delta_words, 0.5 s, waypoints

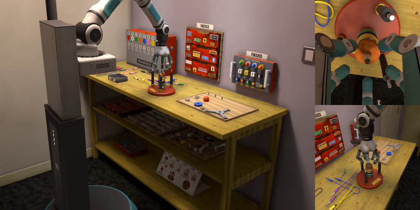R 34 541 2153, 0 100 0, -8 0 -100, 60, tips 0 -38 146, 36 -12 146, 23 32 146, -22 31 147, -36 -12 147. Base. Camera 704, 0 35 94, 100 -1 0

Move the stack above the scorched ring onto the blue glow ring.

R down 71 near 3 tipaway 0 close 3t500501500i498500500m499498500r501499500l502500500 B500500500
